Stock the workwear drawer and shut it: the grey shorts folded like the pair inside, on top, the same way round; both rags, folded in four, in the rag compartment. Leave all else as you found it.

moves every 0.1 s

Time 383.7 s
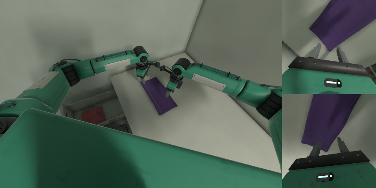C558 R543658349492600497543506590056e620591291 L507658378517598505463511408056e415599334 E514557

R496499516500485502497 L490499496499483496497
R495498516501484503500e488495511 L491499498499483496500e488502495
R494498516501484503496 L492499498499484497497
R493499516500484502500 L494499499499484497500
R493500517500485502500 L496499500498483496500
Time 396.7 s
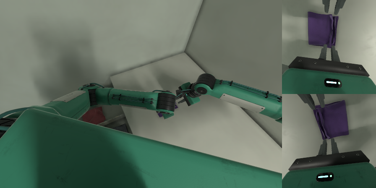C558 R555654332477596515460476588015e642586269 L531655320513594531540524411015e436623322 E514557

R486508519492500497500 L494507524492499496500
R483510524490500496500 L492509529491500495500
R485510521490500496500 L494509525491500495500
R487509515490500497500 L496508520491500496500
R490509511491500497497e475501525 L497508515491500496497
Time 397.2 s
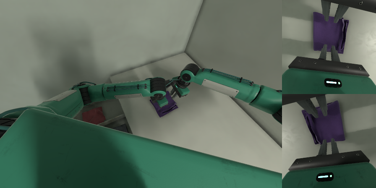C558 R548660342483599497459496591015e628589284 L529660333520597514541505409015e427622322 E514557

R494510508491500497500 L498508510491500495500
R496510504491500497500 L499509506491500495500
R498511501494500498500 L500510502
R500513500 L500512500
R500513498 L500513498500500500500
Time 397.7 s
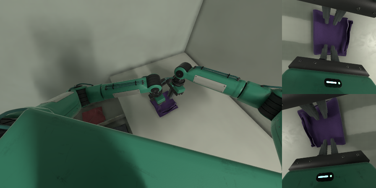C558 R546667344487598486459507591012e621590291 L529666336525597505541494409012e424623320 E514557

R500512498 L500513499
R500510499 L500510500
R500507500501500500509 L499507499500500500509
R500503498 L500503498501500500500
R501501496501500500510 L501500496502500501515
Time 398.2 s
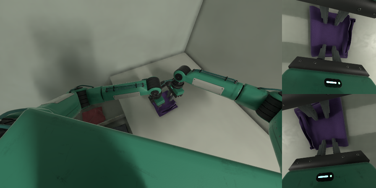C558 R546671344487598487459506591030e620593290 L529670336525597506541495409030e423625318 E514557

R502501495502500500500 L502500495
R503500494502500501508 L502501494501500501508
R502500494 L502500494
R502500494501500500508 L502500494501500500508
R502500494 L501500494
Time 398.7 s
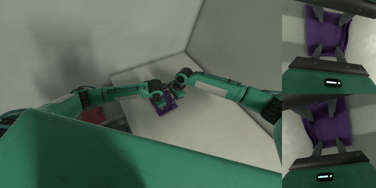C558 R548671342486599490459503591046e623593288 L530670333524597508541497409047e425626318 E514557

R502500495500500500509 L501500495501500500508e502498501
R502500495 L502500495
R502500495500500500512 L502500495500500500512
R502500494 L502500493
R502500493501500500511 L502501493500500501512
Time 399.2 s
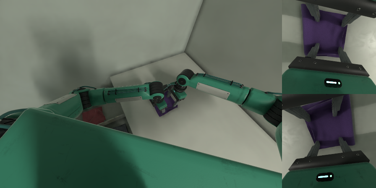C558 R549671339486599491459503591076e625593286 L531670330523597508541498409076e426626318 E514557

R502500493 L502500493
R502500493500500500512 L502500494500500500512
R502500493 L502501493
R502500493 L502500493
R502500495500500500500 L502500495500500500500
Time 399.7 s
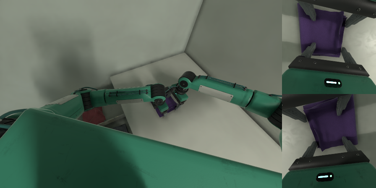C558 R550671336486599491459502591090e627593284 L532670327523597509541499409090e427627317 E514557

R501500497
hold
hold
R499489499 L499490499
R499478499 L499480499
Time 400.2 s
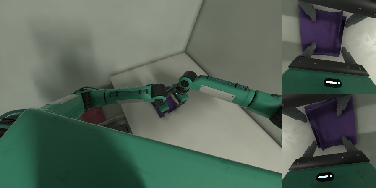C558 R550668336485599491459502591090e628592283 L532668327523597509541499409090e428627318 E514557

R499475500 L500477500
R500478499500501500494 L500482499500500501492
R506481497500505499500e507488499 L501487499500500503500
R514484495500509498494 L502491499500499506485
R524486492500511498500 L504494499499499509500
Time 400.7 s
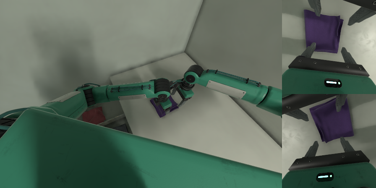C558 R554658334487599493467502594078e632586282 L533660327517598508542501409090e432624321 E514557

R532488488500511498494 L507494498499500509478
R537489484500511497500 L508494498500500509500
R538489481500512497494 L508495498500500509493
R535490478500512497500 L507497499499500508500
R530490477500511497500 L506498499499500507500
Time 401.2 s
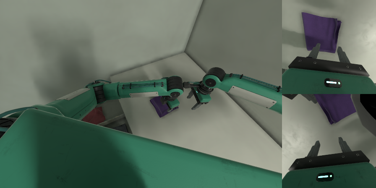C558 R574652325490599496489503599066e645581267 L537658327500600507542506409061e444621324 E514557

R523490475500513497500 L505498499500500505500
R519490474500515498500e515489474 L504499499
R517491473499515498500 L503500498
R517491472500515498500 L503501499501500500496
R517491470500515497500 L504502499
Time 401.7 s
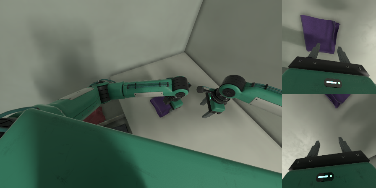C558 R585648311494600498517503599066e654576251 L540658326497600507541508409061e450620324 E514557

R518491469500515497500 L504502499
R517491468500515498500 L503502499
R517492467500515498500 L502502499
R517492466500515497500 L502503499
R517493464499515497500 L502505500501500500497
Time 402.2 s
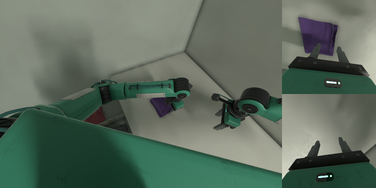C558 R594643294498600500544501590066e659570231 L542660326497600508541508409054e452620324 E514557

R517493463499515498500 L501506500
R516493465500514498500 L500506499
R509495477500509499500
R502498492
R499500500
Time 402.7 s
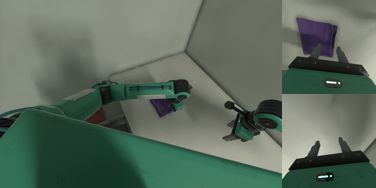C558 R600641282500600500558500581066e661565215 L543662327497600508541509409054e452621324 E514557

hold
R499499499
hold
R499498498 L499498498
hold
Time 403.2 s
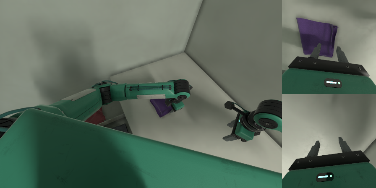C558 R600641282500600500558500581066e661565215 L543662326497600508541509409054e452621324 E514557

hold
hold
L500503498
L500507498
L499510498
L499510498
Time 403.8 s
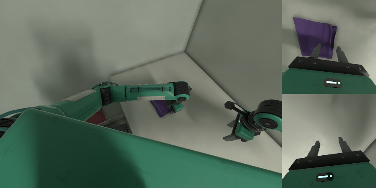C558 R600641282500600500558500581066e661565215 L543666326497600508541509409054e452622323 E514557

L499509498
L500509498
L500509498500500500500
L500509498
hold
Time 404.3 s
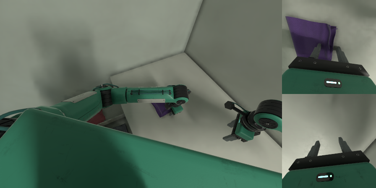C558 R600641282500600500558500581066e661565215 L543671325496600508541509409054e452624321 E514557

L499501499
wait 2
R499499499 L498501502501500501491
L496501505502500501482
L495501507
L495501507502500501490
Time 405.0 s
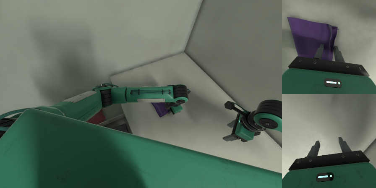C558 R600641282500600500558500581066e661565215 L542671327496600509541510409036e451623322 E514557

L496501507503500501500
L496501506503500501490e501495504
L496501506502499501500
L496501505502499501491
L496501505503500501500
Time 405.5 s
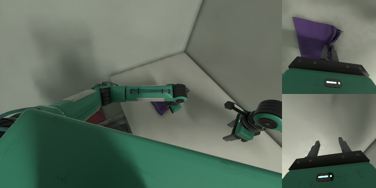C558 R600641282500600500558500581066e661565215 L541671330494599513541514410010e451622323 E514557

L497501503502500501495
L498501502502500501495
L498501501502500501500
hold
hold
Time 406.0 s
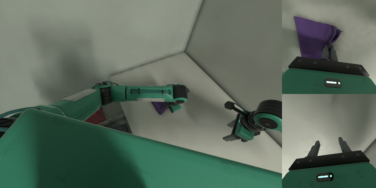C558 R600641282500600500558500581066e661565215 L541671331493598516541517410006e452621323 E514557

hold
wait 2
L498494501499500500500
L497488502498500499500
L497484502498500499500
L497483502498500499500
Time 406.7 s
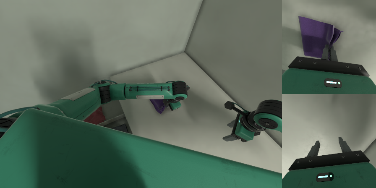C558 R600641282500600500558500581066e661565215 L540666331494599513541515410006e451620324 E514557

L498483501498500499500
L498483501498500499500
L497483502498500499500
L497485502498500499500
L498491501
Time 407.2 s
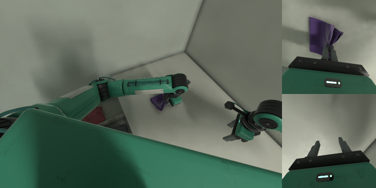C558 R600641282500600500558500581066e661565215 L539658333495599510541511410006e449618326 E514557

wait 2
L499499499
hold
L494492502500498498500
L487479506499494496500e484487512
L481470509498492495500e477479517
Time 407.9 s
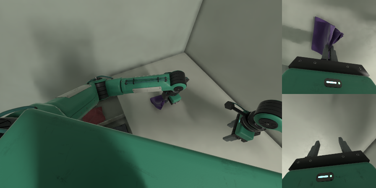C558 R600641282500600500558500581066e660565215 L537654334498600509545509411006e446615329 E514557

L478467510498491495500e474475518
L478469509498491494500e473477515
L478471509499491494500
R499499499 L477475508499491495500
L476479508498491495500
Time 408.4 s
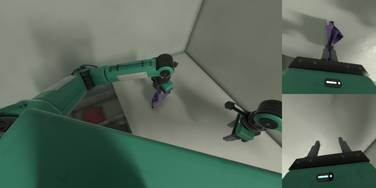C558 R600641282500600500558500581066e661565215 L526638339507599507560502420006e431606334 E514557

L476483507498491494500
L475488507499491494500
L474493507499490496500
L473497506498487497500
L473499506498486498500
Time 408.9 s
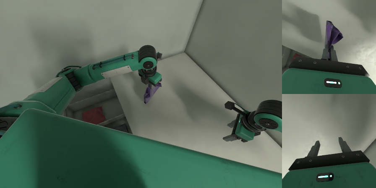C558 R600641282500600500558500581066e661565215 L512632343515599507574494433006e416607331 E514557

L472500505498486499500
L471499505498486499500
L470500505498486498500
L469500504498486498500
L468499503498485499500
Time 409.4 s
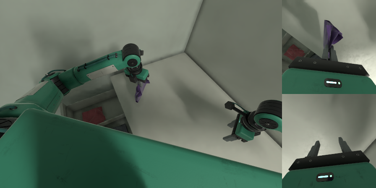C558 R601641282500600500558500581066e661565215 L497633346516599507589489455006e401607325 E514557

L468499503498485499500
L468500503498486499500
L467499503498486499500
L466499502498486498500
L465499502498486498500e468489482
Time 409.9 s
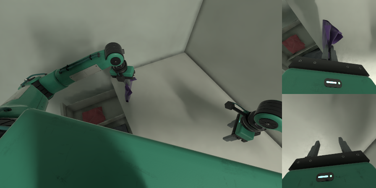C558 R601641282500600500558500581066e661565215 L479632348516598507597485481006e385605316 E514557

L464500501498486499500
L464499500498486499500
L464499500498486498500
L472499500498489499500
L486500500499494500500
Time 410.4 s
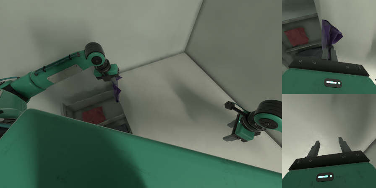C558 R601641282500600500558500581066e661565215 L462633349517598508598482506006e370598306 E514557

hold
hold
hold
hold
hold
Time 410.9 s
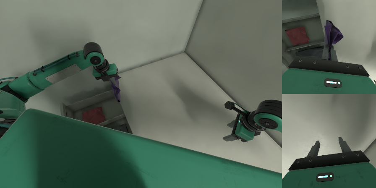C558 R601641282500600500558500581066e661565215 L461633349517598508598483507006e369598305 E514557

hold
L500499499
hold
hold
hold
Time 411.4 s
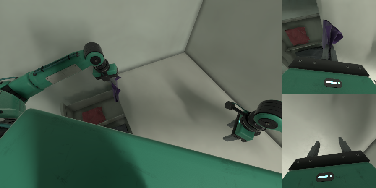C558 R601641282500600500558500581066e661565215 L461633349517598508598483507006e369598305 E514557

hold
hold
hold
hold
hold
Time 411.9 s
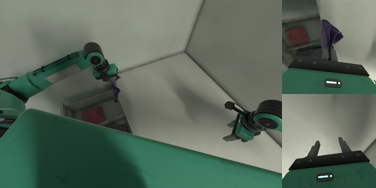C558 R601641282500600500558500581066e661565215 L461633349517598508598483507006e369598305 E514557

hold
hold
hold
hold
hold
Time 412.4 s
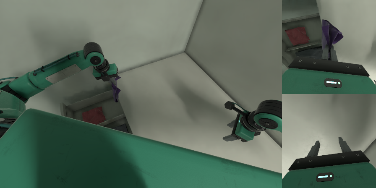C558 R601641282500600500558500581066e661565215 L461633349517598508598483507006e369598305 E514557

hold
hold
hold
hold
hold
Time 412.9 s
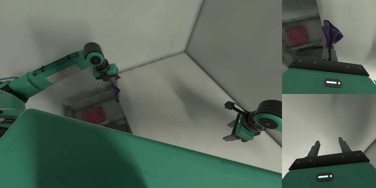C558 R601641282500600500558500581066e661565215 L461633349517598508598483507006e369598305 E514557

hold
hold
hold
hold
hold
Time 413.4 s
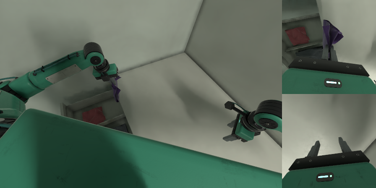C558 R601641282500600500558500581066e661565215 L461633349517598508598483507006e369598305 E514557

hold
hold
hold
hold
hold
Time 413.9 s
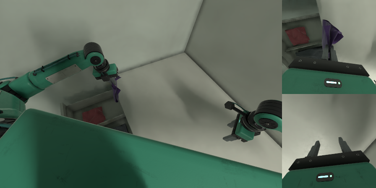C558 R601641282500600500558500581066e661565215 L461633349517598508598483507006e369598305 E514557

hold
hold
hold
hold
L497500499500499499500
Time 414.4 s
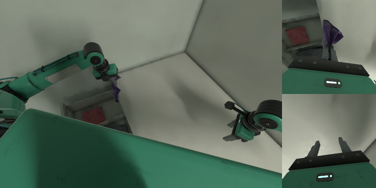C558 R601641282500600500558500581066e661565215 L461633349517598508598483507006e369598305 E514557

L486507499499494498500
L474515500499488497500
L469519500498485496500
L472520500498485496500
L479521500498485497500
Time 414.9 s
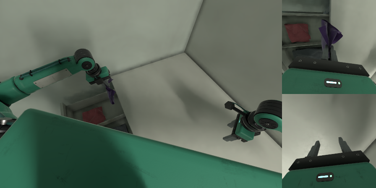C558 R601641282500600500558500581066e662565215 L449641349521597509594478527005e360593295 E514557

L486522500499486497500
L493524499500491497500
L498526498501496497500
L500529499501499497500
L500530499502500497500
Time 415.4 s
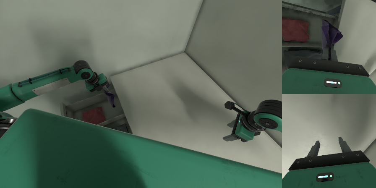C558 R601641282500600500558500581066e661565215 L445655350525596511587473540005e357594289 E514557

L500530499502500496500
L500529499502500496500
L500527499501500497500
L500524499501500497500
L501520500502500497500
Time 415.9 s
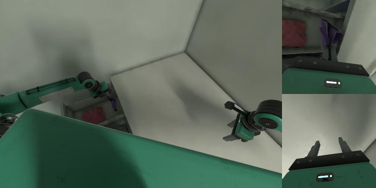C558 R601641282500600500558500581066e661565215 L445671349531594514586467539005e358599285 E514557

L504517501502500496500
L506515502502500496500
L508514503502500497500
L510512504502500497500
L510510504502500497500
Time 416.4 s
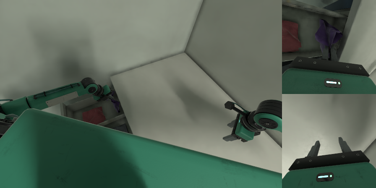C558 R601641282500600500558500581066e661565215 L449679351536592517584460538005e360604284 E514557

L506505502501500497500
hold
hold
hold
L500499499
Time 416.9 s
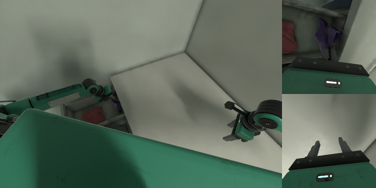C558 R601641282500600500558500581066e661565215 L451681352539591517583458537005e361606284 E514557

hold
hold
L501500500
hold
L500499499
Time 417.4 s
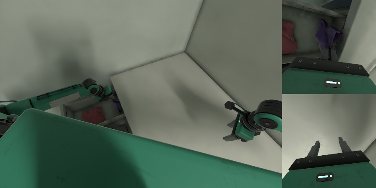C558 R601641282500600500558500581066e661565215 L451681352539591517583458537005e362606284 E514557

hold
hold
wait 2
L498505499
L497510498501500498500
L496512497e498499497
